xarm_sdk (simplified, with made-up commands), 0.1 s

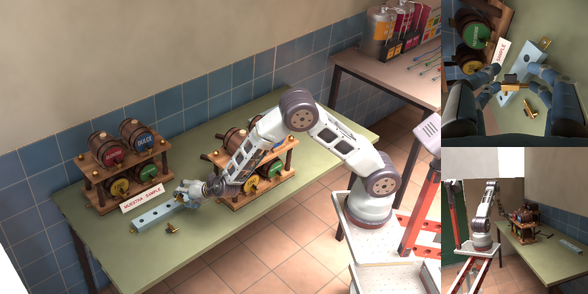R 983 -113 86, 60 -49 -63, -66 15 -74, 41, tips 19 -29 147, 18 28 146, -18 32 147, -18 -31 147. Base. Camera 925 1134 1329, -5 -78 -63, -100 6 0
arm.set_servo_cartesian([982.5, -113.0, 86.3, -130.5, -13.2, -117.9])
arm.set_gripper_position(277)
arm.move_thumb(18.6, -28.7, 146.7)
arm.move_index(18.4, 28.5, 146.4)
arm.move_middle(-18.4, 31.5, 146.8)
arm.move_ring(-18.4, -30.9, 146.8)
base.move(0.0, 0.0, 0.0)

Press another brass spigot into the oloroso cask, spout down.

arm.set_servo_cartesian([984.0, -119.1, 86.7, -129.7, -21.0, -112.2])
arm.set_gripper_position(279)
arm.move_thumb(18.6, -28.9, 146.2)
arm.move_index(18.4, 28.8, 146.4)
arm.move_middle(-18.4, -0.5, 135.8)
arm.move_ring(-18.4, 0.1, 135.8)
